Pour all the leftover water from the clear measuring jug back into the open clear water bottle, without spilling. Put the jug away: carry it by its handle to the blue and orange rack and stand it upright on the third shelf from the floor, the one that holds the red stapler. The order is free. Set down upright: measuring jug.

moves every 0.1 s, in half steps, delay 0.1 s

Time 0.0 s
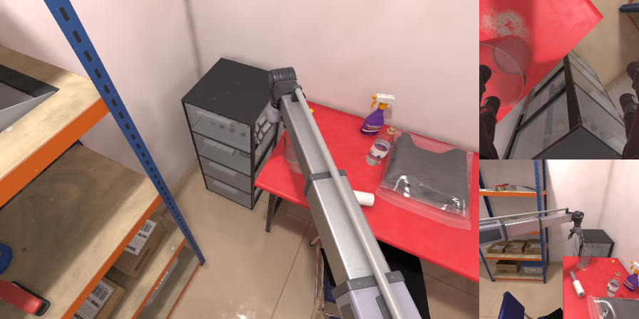C553 R528688419500600500404500472126t518426647i518574647m482574647r482426647e532626394

hold
R500500500500502498500t500506500i500494500m500494500r500506500
R502500502500504496500t500512500i500489500m500489500r500511500
R504500504503508492500t500511500i500489500m500489500r500511500
R507498507505514486500t500509499i500489499m500489499r500511499
R509498509507520483500t500506500i500489500m500489500r500511500
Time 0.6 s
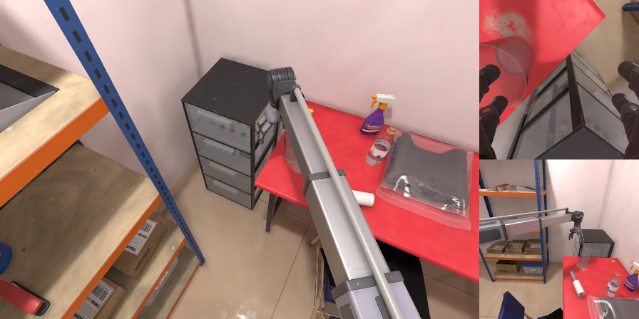C553 R529688419504600501403504476109t518438647i518562647m482562647r482438647e530626394

R511494513510524479500t500505500i500489500m500489500r500511500
R511492515512528475500t500506500i500488500m500488500r500512500
R511488515514528475500t500507500i500489500m500489500r500511500
R511486515516528475500t500508500i500489500m500489500r500511500
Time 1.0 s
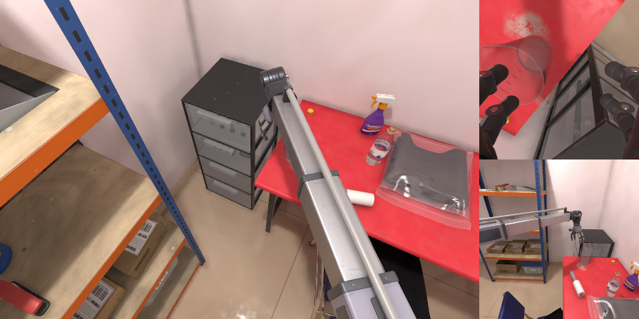C553 R532687422520598506402521494087t518445647i518549647m482549647r482451647e523626394

R509482515518526475500t500508500i500488500m500488500r500512500
R507480517520526476500t500508500i500488500m500488500r500512500
R507478517522526478500t500509500i500488500m500488500r500512500
R505476516524524480500t500509500i500488500m500488500r500512500
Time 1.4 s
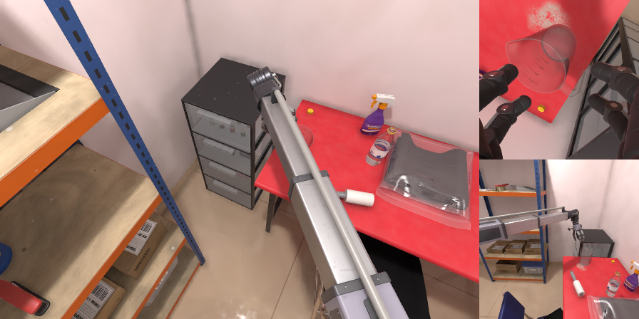C553 R534683425538592513408536516064t518455647i518535647m482535647r482465647e515626393

R505472516526524478500t500511500i500488500m500488500r500512500
R503470516526522480500t500512500i500489500m500489500r500511500
R498466518528522480500t500512500i500494500m500494500r500506500
R497464516530520480500t500512500i500496500m500496500r500504500
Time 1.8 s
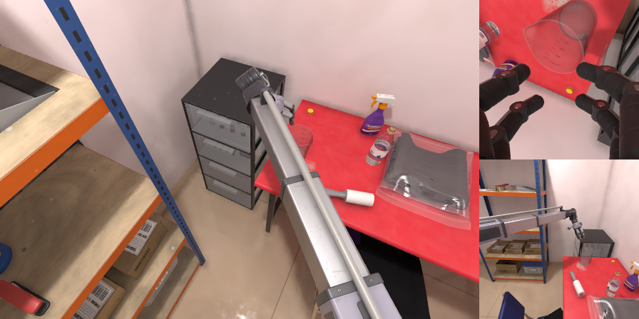C553 R535676430555580522420544541034t518471647i518521647m482521647r482479647e508626392

R497462516530518482500t500504499i500493498m500493498r500507498
R495462516532518483500t500514495i500477491m500477491r500523491
R491458517533516485500t500504500i500500499m500500499r500501500
R487456517535514485500t500510497i500490496m500490496r500510496
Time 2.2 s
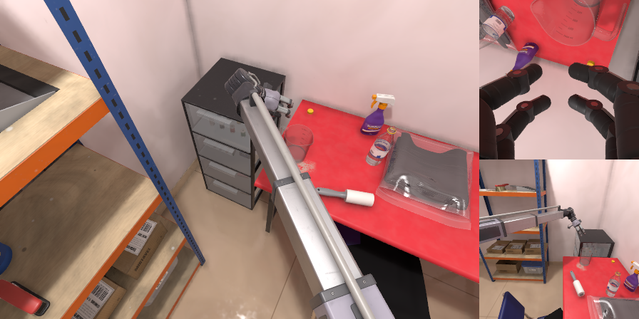C553 R535669433566569529430542558011t518482644i518508643m482508643r482492643e500626390

R487454515535514485500t500498502i500512504m500512504r500488504
R485452515535514485500m500508503
R481452514535512487500
R479450512537508487500t500498501
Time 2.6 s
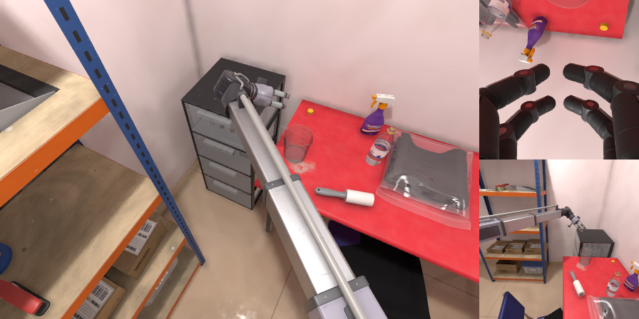C553 R532659436576553538441533574018t518482646i518516646m482516646r482483646e493626389

R477448512539506487500
R475448510539506489500
R471448512539506489500
R473452508535504491500
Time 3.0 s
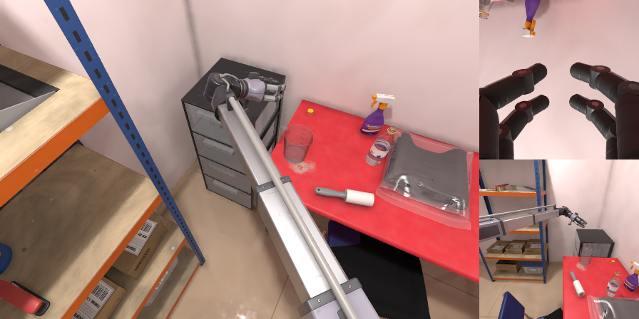C553 R527648439581536546447515583022t518481646i518519646m482518646r482481646e485626387

R475458506529500492500
R480468504523500494500
R488478503514500497500
R494488501508500499500
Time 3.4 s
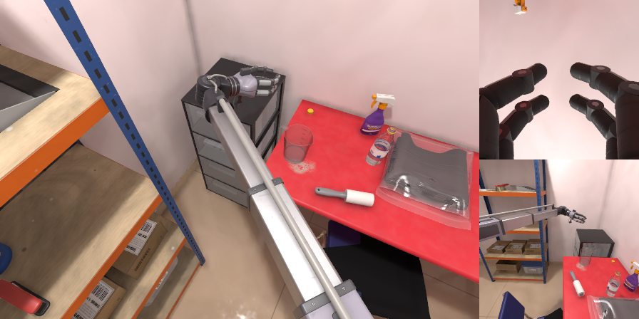C553 R522640440583523550448502585022t518481646i518519646m482518646r482481646e481626386

hold
hold
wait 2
R500504500
R500512500e500512500
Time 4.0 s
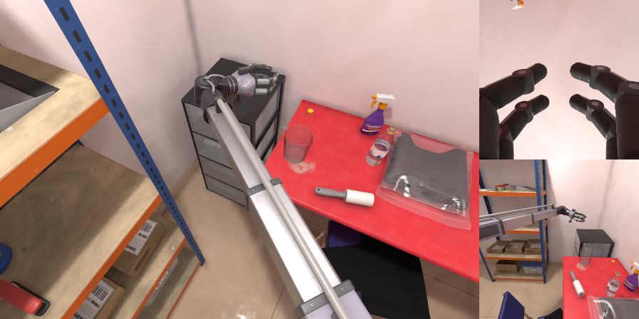C553 R522639440583521551448500585022t518481646i518519646m482518646r482481646e480626386

R500522500e500522500
R500530500e500532500
R500536500e500538500
R500544500e500542500
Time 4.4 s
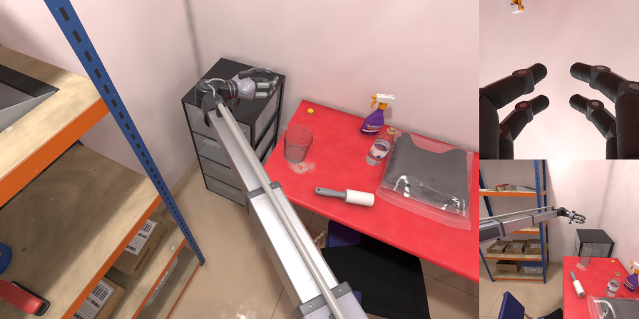C553 R522645440583521551448500585022t518481646i518519646m482518646r482481646e480632386

R500552500e500546500
R500560500e502548502
R500558500e502546502
R500556500e500548502
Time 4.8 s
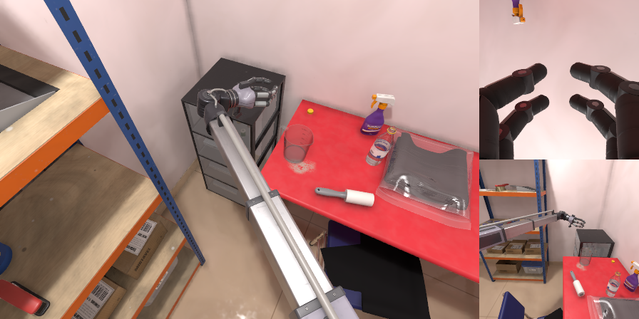C553 R522656440583523551448500585022t518481646i518519646m482518646r482481646e481642386

R500550500e500546500
R500552500e500546500
R500552500e500546500
R500554500e500548500
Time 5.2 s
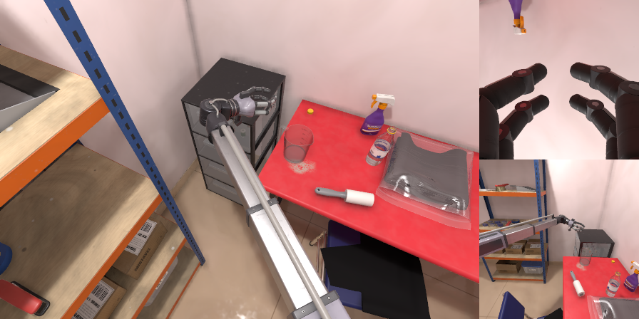C553 R522666440583523551448500585022t518481646i518519646m482518646r482481646e481652386

R500552500e500546500
R500550500e500546500
R500552500e500548500
R500552502e500546500
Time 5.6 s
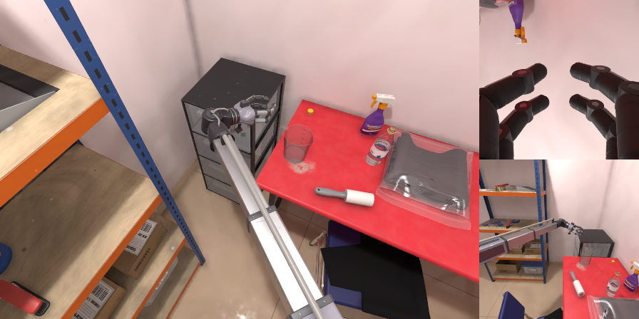C553 R522676440583523551448500585022t518481646i518519646m482518646r482481646e481662386

R500554500e500548500
R500554500e500548500
R500552500e500546500
R500552500e500546500
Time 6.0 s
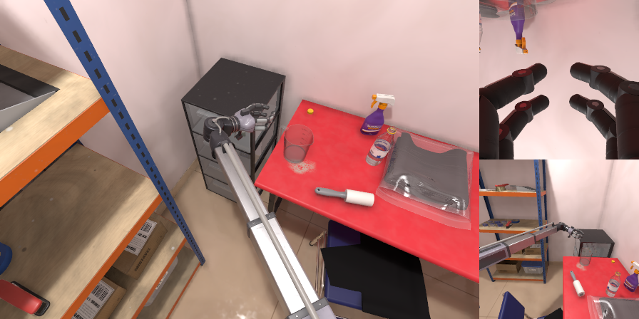C553 R522687440583523551448500585022t518481646i518519646m482518646r482481646e481672386

R500552500e500546500
R500552500e500546500
R500550500e500546500
R500552500e500546500
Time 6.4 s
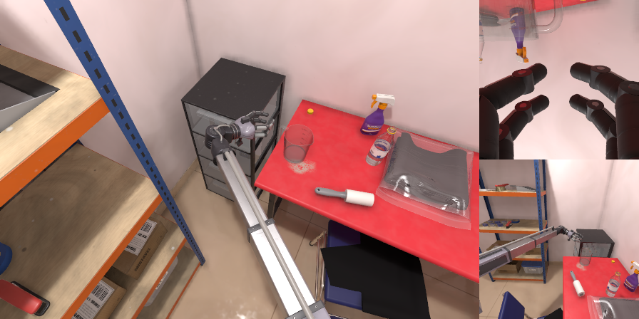C553 R522696440583523551448500585022t518481646i518519646m482518646r482481646e481682386

R500552500e500546500
R500552500e500546500
R500552500e500546500
R500550500e500546500
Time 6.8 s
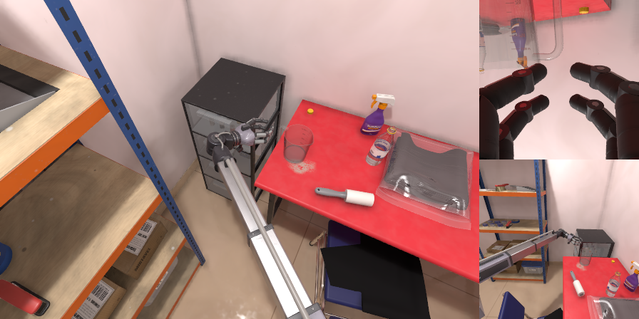C553 R522706440583523551448500585022t518481646i518519646m482518646r482481646e481692386

R500552500e500546500
R500550500e500546500
R500548500e500548500
R500540500e498546500
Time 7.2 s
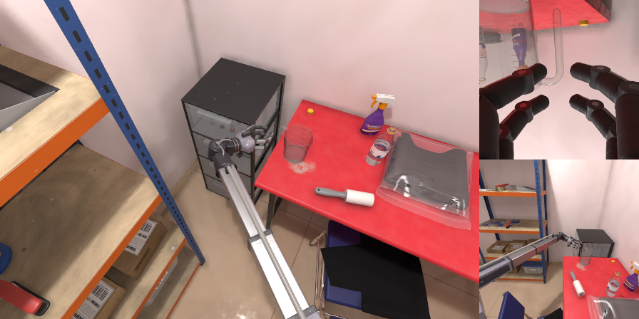C553 R522715440583522551448500585022t518481646i518519646m482518646r482481646e481702386

R500532500e498538500
R500520500e500524500
R500510500e500512500
Re500504500
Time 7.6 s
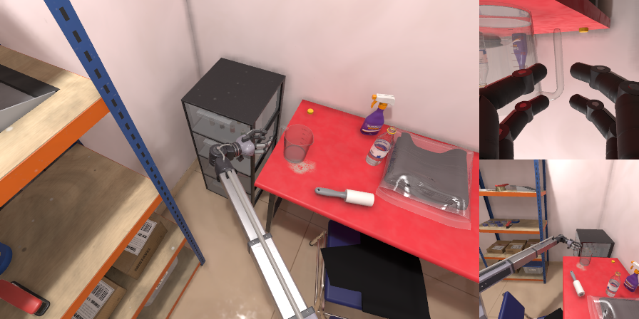C553 R522720440583521551448500585022t518481646i518519646m482518646r482481646e480707386

hold
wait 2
R504500502
R511500507
R521500514
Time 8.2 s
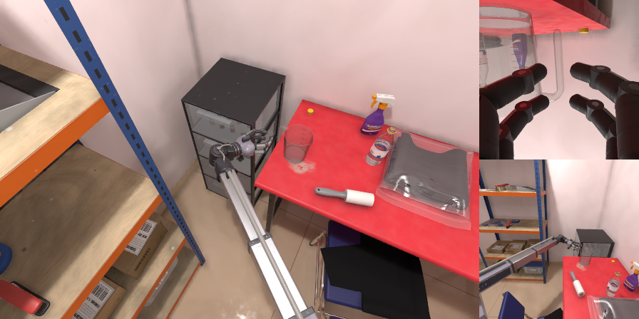C553 R523720441583521551448500585022t518481646i518519646m482518646r482481646e481707386

R530500521
R534500523
R534500523
R532500521
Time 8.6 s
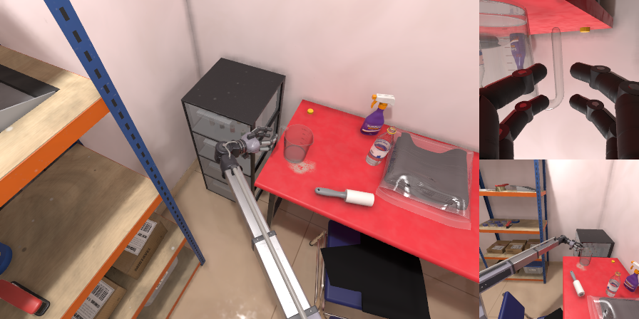C553 R529720445583521551448500585022t518481646i518519646m482518646r482481646e487707390

R533500519
R527500516
R523500514
R517500511
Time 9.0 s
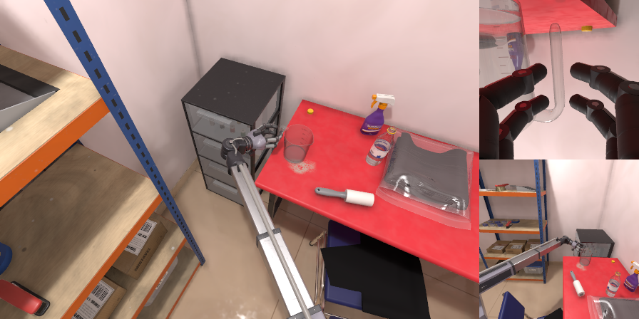C553 R536720449583521551448500585022t518481646i518519646m482518646r482481646e492707394

R513500507
R508500505
hold
hold
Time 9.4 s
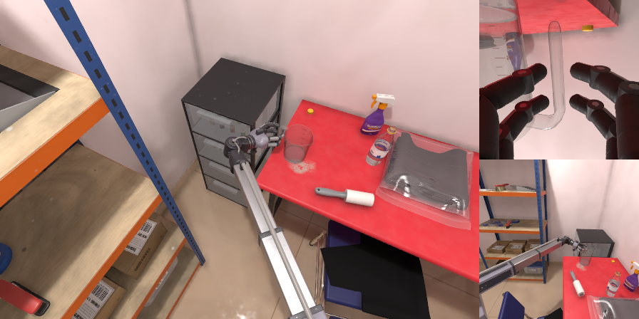C553 R537720450583521551448500585022t518481646i518519646m482518646r482481646e494707395

hold
Rt500504500i500496500m500496500r500505500
hold
Rt500504500m500495500r500505500
Rt500504500i500496500m500495500r500505500
Rt500504500i500496500m500495500r500505500
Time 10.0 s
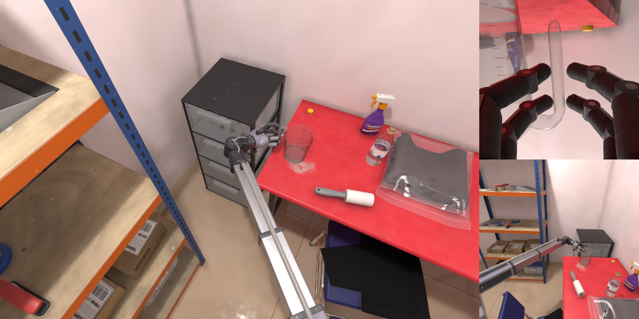C553 R537720450583521551448500585013t518486646i518515646m482514647r482486647e494707395

Rt500504500m500495500r500505500
Rt500499500i500496500m500500499r500505500
Ri500496501r500505500
Ri500496500m500500499r500500499
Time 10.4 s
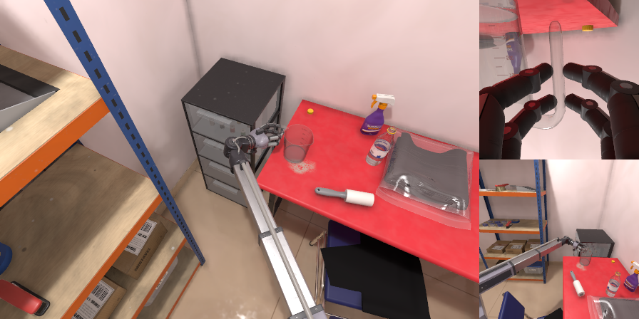C553 R537720450583521551448500585009t518486647i518511647m482514646r482490648e494707395

Rt500504499i500498499m500495499r500504498
Rt500508497i500492495m500489496r500511495
Rt500512496i500487493m500484494r500517493
Rt500511495i500485493m500484493r500517492
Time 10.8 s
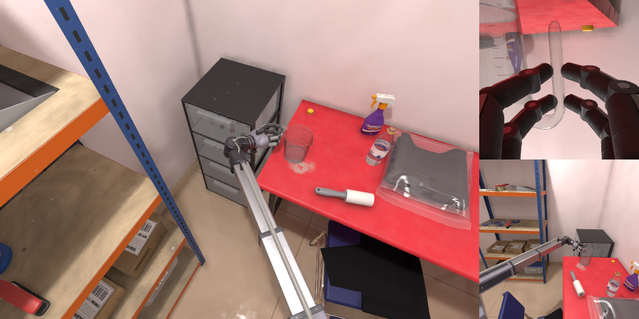C553 R537720450583521551448500585005t518488646i518509646m482512646r482491647e494707395

Rm500484493
Ri500486494
Rt500510496
hold
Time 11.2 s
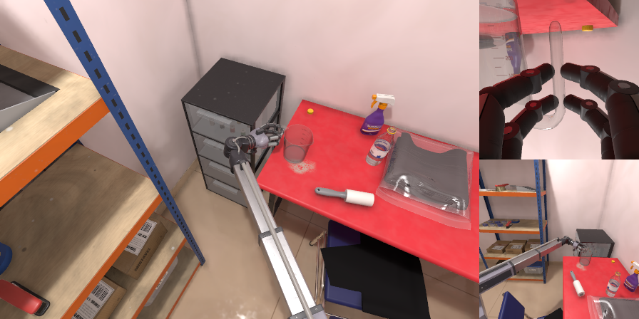C553 R537720450583521551448500585005t518489646i518509646m482512646r482492646e494707395

R500498500
R500492500e500494500
R500484500e500484500
R500472500e500474500
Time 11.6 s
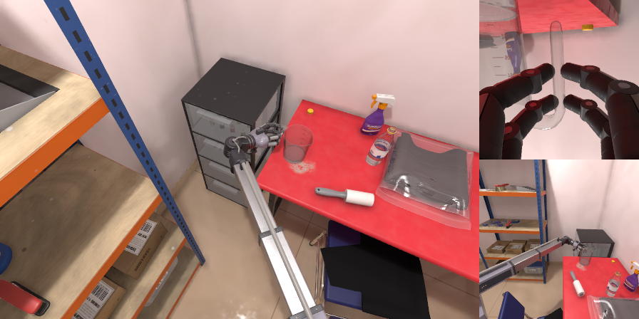C553 R537719450583521551448500585005t519489646i518510646m482511646r482491647e494706395

R500464500e500466500
R500454500e498458500
R500446498e498454500
R500438498e498452498
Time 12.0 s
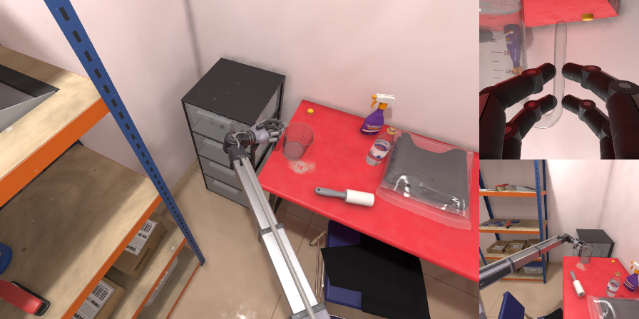C553 R537709450583521551448499585005t519490646i518511646m482510646r482490647e494698395

R500438500498500498500e498452500
R500440500e498452500
R500446500e498454500
R500446500e498454500
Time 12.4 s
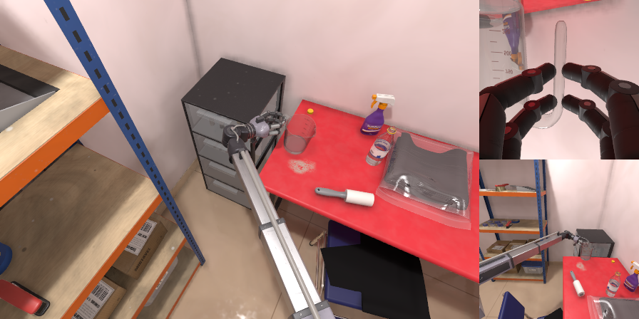C553 R537699450584519551448500585005t519490646i518511646m482510646r482490647e494688394

R500446500e500454500
R500448500e500454500
R500446500e500452500
R500448500t500508497i500486494r500518492e500454500
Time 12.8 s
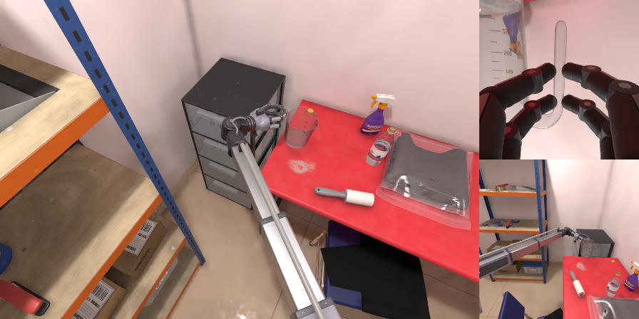C553 R537689450584519551448500585005t519490646i518511646m482510646r482490647e494678395

R500448498e500454500
R500446498e500454498
R500446500e500452500
R500448500e498454500
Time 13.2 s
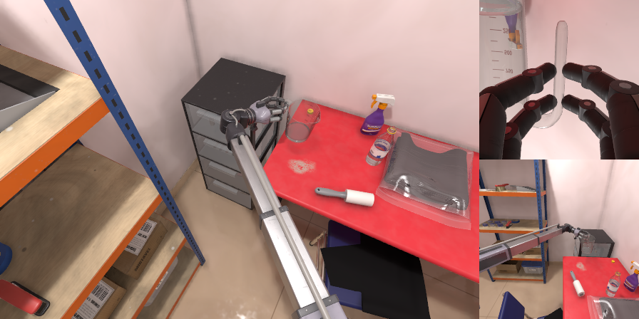C553 R537679450584519551448500585005t519490646i518511646m482510646r482490647e494668394

R500446500e498454500
R500446500e500454500
R500444500e498452500
R500446500e498454500
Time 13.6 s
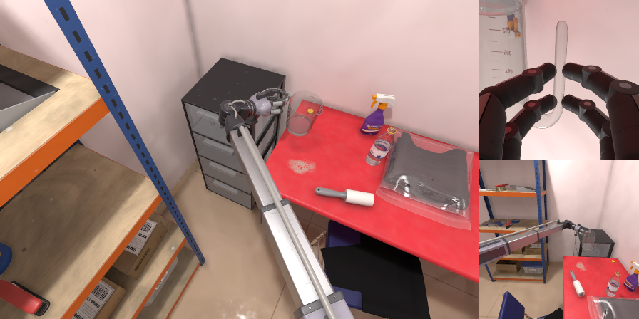C553 R537669450584519551448500585005t519490646i518511646m482510646r482490647e494658395

R500446498e500452500
R500448498e500452500
R500446500e500452500
R500446500e498454500
